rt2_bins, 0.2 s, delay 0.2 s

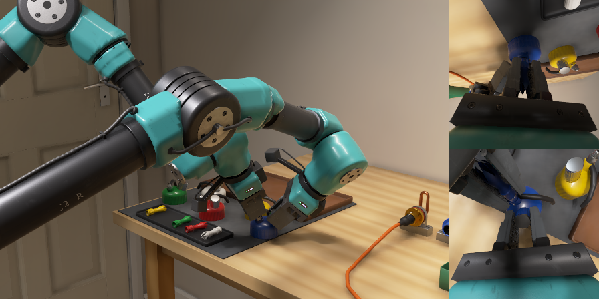R 741 -57 899, -33 60 -73, 71 66 22, 21. L 693 -37 921, 48 9 -87, 19 96 21, 14. Camera -9 -993 1366, 53 81 -26, 83 -55 -1

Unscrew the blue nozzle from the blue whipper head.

0 128 128 128 128 128 128 255 128 128 127 91 126 197 255
